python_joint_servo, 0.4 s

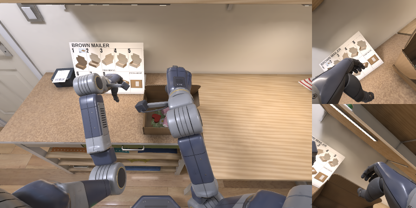R joints -42 19 7 123 -39 -72 23, 501 -52 1116, 64 1 -77, 77 -5 63, 30, tips 15 24 124, 21 70 126, 4 69 125, -13 70 121, -27 72 110. L joints -22 31 28 99 -3 -80 -13, 582 175 985, 18 -5 -98, -98 7 -18, 75, tips 15 -2 124, 21 -91 125, 4 -92 125, -13 -92 122, -28 -94 108. Torso joints 625. Base. Head 0 51. Camera 109 1 1480, 63 0 -78, 0 -100 0
right.servo_j([-0.738, 0.335, 0.119, 2.151, -0.674, -1.257, 0.410])
right.gripper.move(0.030)
right.move_thumb(0.015, 0.024, 0.124)
right.move_index(0.021, 0.070, 0.126)
right.move_middle(0.004, 0.069, 0.125)
right.move_ring(-0.013, 0.070, 0.121)
right.move_little(-0.027, 0.072, 0.110)
left.servo_j([-0.383, 0.547, 0.494, 1.721, -0.052, -1.396, -0.233])
left.gripper.move(0.075)
left.move_thumb(0.015, -0.002, 0.124)
left.move_index(0.021, -0.091, 0.125)
left.move_middle(0.004, -0.092, 0.125)
left.move_ring(-0.013, -0.092, 0.122)
left.move_little(-0.028, -0.094, 0.108)
torso.move(0.625)
base.move(0.000, 0.000, 0.000)
head.move(-0.001, 0.891)

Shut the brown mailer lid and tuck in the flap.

right.servo_j([-0.704, 0.263, 0.130, 2.030, -0.675, -1.079, 0.475])
right.gripper.move(0.026)
right.move_thumb(0.015, 0.028, 0.124)
right.move_index(0.021, 0.065, 0.126)
right.move_middle(0.004, 0.065, 0.125)
right.move_ring(-0.013, 0.066, 0.121)
right.move_little(-0.027, 0.068, 0.110)
left.servo_j([-0.295, 0.673, 0.447, 1.392, 0.180, -1.274, -0.677])
left.gripper.move(0.074)
left.move_ring(-0.013, -0.093, 0.122)
head.move(-0.001, 0.888)
